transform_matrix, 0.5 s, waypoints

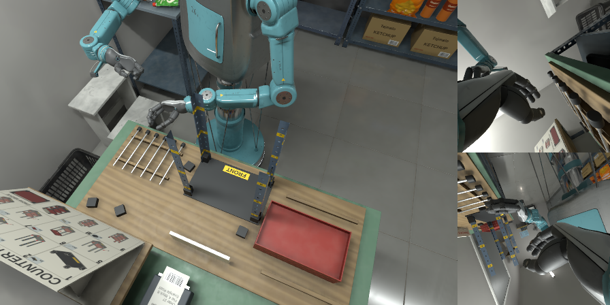R 426 -50 1095, 29 92 27, -84 38 -38, 16, tips 16 31 124, 24 62 125, 7 62 125. L 447 63 938, 98 13 -18, -14 99 -4, 23, tips 15 -28 124, 24 -66 125, 6 -66 125. Base. Camera 668 713 1785, -34 -37 -86, -73 69 -1
right matrix: 0.447 -0.845 0.295 0.426 0.116 0.381 0.917 -0.050 -0.887 -0.376 0.269 1.095; gripper: 0.016; thumb: 0.016 0.031 0.124; index: 0.024 0.062 0.125; middle: 0.007 0.062 0.125
left matrix: -0.168 -0.140 0.976 0.447 -0.065 0.989 0.130 0.063 -0.984 -0.042 -0.175 0.938; gripper: 0.023; thumb: 0.015 -0.028 0.124; index: 0.024 -0.066 0.125; middle: 0.006 -0.066 0.125
base: 0.000 0.000 0.000

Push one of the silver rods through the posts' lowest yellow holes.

right matrix: 0.448 -0.845 0.294 0.425 0.117 0.381 0.917 -0.050 -0.887 -0.376 0.269 1.095; gripper: 0.017; index: 0.024 0.061 0.125
left matrix: -0.336 -0.271 0.902 0.459 -0.166 0.960 0.226 0.004 -0.927 -0.074 -0.368 0.917; thumb: 0.016 -0.028 0.124; index: 0.024 -0.065 0.125; middle: 0.007 -0.066 0.126
